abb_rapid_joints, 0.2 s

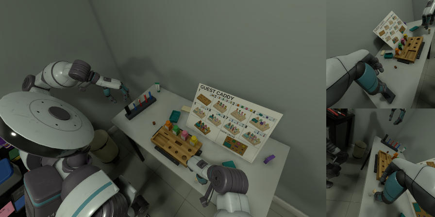R joints 138 103 -96 136 117 -67 -43, 431 -357 894, 1 1 -100, 31 95 1, 24, tips 22 27 153, 22 88 155, 9 54 93. L joints 150 78 -81 143 99 -73 34, 482 203 1053, 0 -1 -100, -81 58 -1, 38, tips 22 -29 153, 33 -87 155, 9 -87 155. Torso joints 279. Camera 221 -454 1634, 45 50 -74, 63 -76 -13
T_ROB_R: MoveAbsJ [138.2,103.2,-95.8,136.1,116.9,-66.9,-42.6], vmax, fine, tool0;
T_ROB_R: g_MoveTo 24.0;
T_ROB_R: Set_thumb [21.6,26.7,153.1];
T_ROB_R: Set_index [22.4,88.4,154.6];
T_ROB_R: Set_middle [8.7,54.0,93.0];
T_ROB_L: MoveAbsJ [150.4,78.2,-81.5,142.8,99.2,-73.1,33.6], vmax, fine, tool0;
T_ROB_L: g_MoveTo 38.0;
T_ROB_L: Set_thumb [21.5,-29.0,153.1];
T_ROB_L: Set_index [33.3,-87.2,154.7];
T_ROB_L: Set_middle [9.1,-87.5,154.6];
Set_torso [278.7];

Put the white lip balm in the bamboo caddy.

T_ROB_R: MoveAbsJ [137.5,103.0,-96.2,135.5,117.4,-67.7,-45.7], vmax, fine, tool0;
T_ROB_R: Set_thumb [21.5,27.0,153.0];
T_ROB_R: Set_index [21.7,88.5,154.9];
T_ROB_R: Set_middle [8.7,54.8,93.2];
T_ROB_L: MoveAbsJ [150.4,78.1,-81.5,142.7,99.2,-73.2,33.6], vmax, fine, tool0;
T_ROB_L: g_MoveTo 37.6;
T_ROB_L: Set_thumb [21.7,-29.1,153.1];
T_ROB_L: Set_index [33.3,-86.6,154.8];
T_ROB_L: Set_middle [9.1,-87.8,154.6];
